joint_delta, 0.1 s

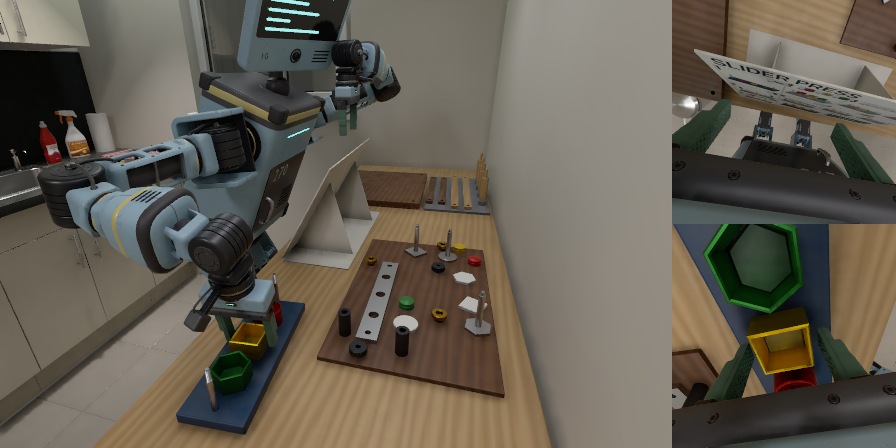R joints 120 109 -105 106 -82 84 -98, 278 -573 47, -2 21 -98, -100 -9 0, 70. L joints 133 24 -67 123 123 -105 106, 289 76 312, 0 0 -100, 0 -100 0, 110. Torso joints 434. Base. Camera 583 -1018 478, -28 88 -39, 96 29 -3

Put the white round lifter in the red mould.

R525504497502497522504500
